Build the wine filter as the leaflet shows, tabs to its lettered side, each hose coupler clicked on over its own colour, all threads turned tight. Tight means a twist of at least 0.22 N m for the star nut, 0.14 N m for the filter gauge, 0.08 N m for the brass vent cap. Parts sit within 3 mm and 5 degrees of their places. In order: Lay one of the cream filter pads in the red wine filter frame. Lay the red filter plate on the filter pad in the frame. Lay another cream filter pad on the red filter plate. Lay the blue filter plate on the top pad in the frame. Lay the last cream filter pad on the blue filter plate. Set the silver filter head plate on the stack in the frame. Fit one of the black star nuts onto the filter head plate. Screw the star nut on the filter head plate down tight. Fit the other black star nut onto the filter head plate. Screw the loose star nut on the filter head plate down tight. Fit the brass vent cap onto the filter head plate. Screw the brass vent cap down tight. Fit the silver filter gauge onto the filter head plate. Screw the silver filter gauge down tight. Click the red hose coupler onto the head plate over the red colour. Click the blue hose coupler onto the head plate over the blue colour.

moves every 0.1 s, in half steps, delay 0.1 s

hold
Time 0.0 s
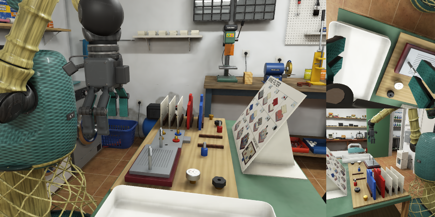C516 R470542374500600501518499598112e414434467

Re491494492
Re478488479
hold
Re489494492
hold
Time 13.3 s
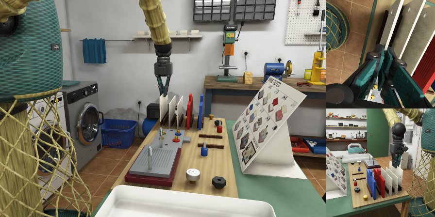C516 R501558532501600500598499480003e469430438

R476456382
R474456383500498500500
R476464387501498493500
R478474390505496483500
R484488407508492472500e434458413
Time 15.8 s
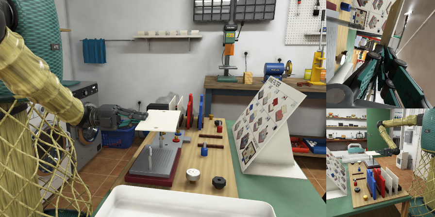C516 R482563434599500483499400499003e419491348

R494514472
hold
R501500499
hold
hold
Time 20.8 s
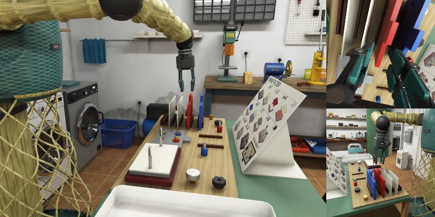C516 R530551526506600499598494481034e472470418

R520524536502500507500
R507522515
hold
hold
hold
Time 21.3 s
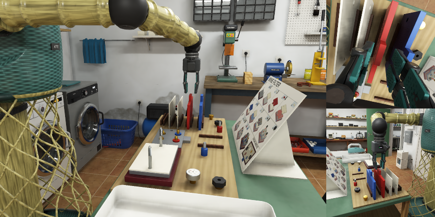C516 R535555533500600500598500481034e475476430

R499516501
R499532504500502500500
R497536503
R500528500
R500516500
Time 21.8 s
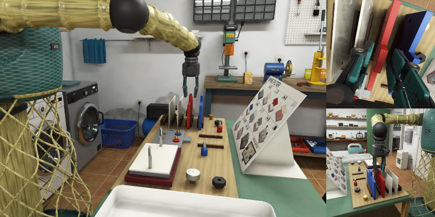C516 R534560534500600500598500480034e475478431

R500506500
hold
R499500499500500500465
hold
hold
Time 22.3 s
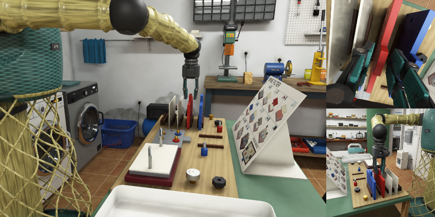C516 R534563534500600500598500480024e475479431

hold
hold
hold
R500476500
R497452494
R491444463
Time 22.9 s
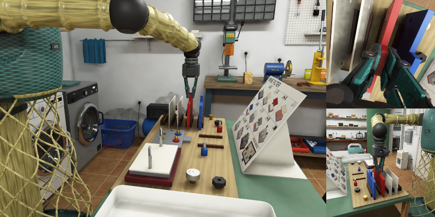C516 R534560533500600500598500480011e475479431

R483450428
R480458400e472480400
R477466383501500499500
R468478380497500492500
R460484383494500483500
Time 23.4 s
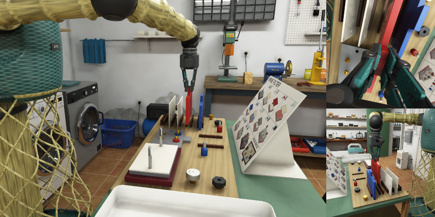C516 R530549510503600501598498480011e469471410

R450496388492500468500e437476381
R443508392491500455500
R438518403488500446500
R439522416488500444500
R441524429488500444500e450504437
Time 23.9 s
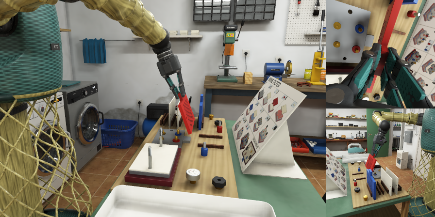C516 R515551481541591492589458482011e453465379

R442522433488502446500
R445520436488502446500
R448520436486500445500
R448520439488500444500
R450520440488502444500
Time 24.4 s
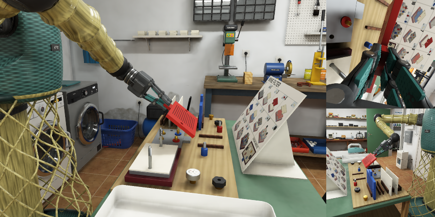C516 R501557462581557484556418489011e441471364

R448520439486502445500e466576472
R447522434488502444500e464574474
R442524430488502446500e466564478
R441526432489502456500
R442526433492502470500
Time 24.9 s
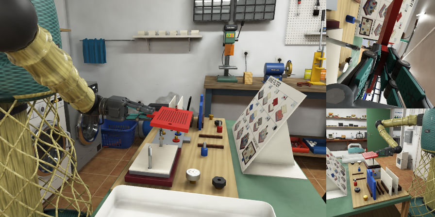C516 R486562445598509482508400499011e431489356

R445526436496502485500
R451524441
R463518455499502501500
R475510471500502503500
R491504486
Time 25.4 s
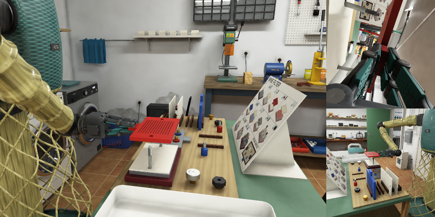C516 R473568430598500481500400501011e419492347

hold
R500500500499500499500
R499498501
R500500500
R503504500500500500500
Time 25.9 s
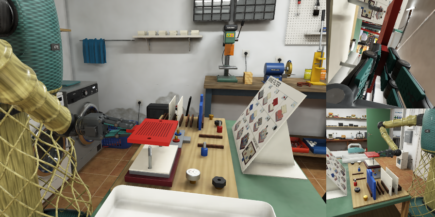C516 R472568428598501480501400501011e417492346

R503510500500498503500
R501514501501498504500
R501518501499500504500
R501520501496500504500
R503524503496500504500
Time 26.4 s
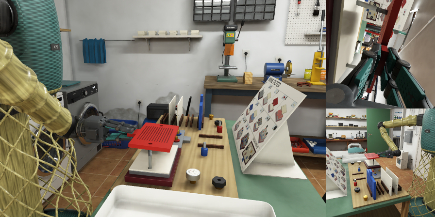C516 R473572428598504481505400501011e417492346

R503528503497500503500
R503534503
R501538501503500497500
R501544501503500494500
R501544501503500494500
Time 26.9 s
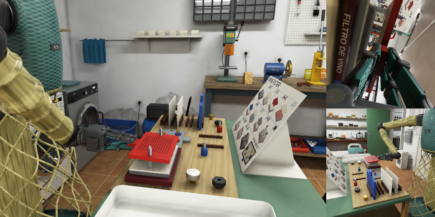C516 R473582428598506481506400501011e420497349

R501534501501500496500
R501518501
hold
hold
R501498501500500500510
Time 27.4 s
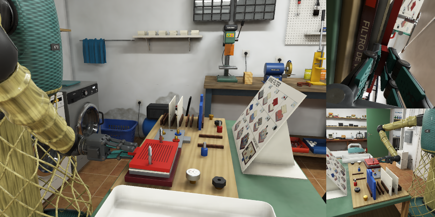C516 R473588428598504481504400500011e422503352

R501498501500500500508
hold
hold
hold
hold
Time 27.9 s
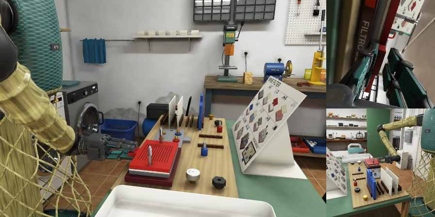C516 R473588428598504481504400500020e422503352

R499500501
R483500503e491506494
R463498509e473522488
R469482529502500507500e467522485
R491464550504500515500e489504495
R514452569506500523500
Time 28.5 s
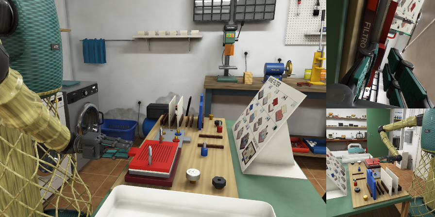C516 R468587431598506480506400500020e418506350

R528448580507500527500
R538446590509498537500
R541450598509498545503
R540452605509498548500
R541454607511500549500
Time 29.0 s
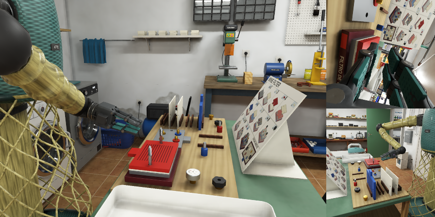C516 R475573453592536482535407493022e429498356

R543456605511500549500e570452560
R541456604511498549500e565454563
R541460604509498551500e563456564
R544464607511500552503e562464571
R548470611511500549500e561474578
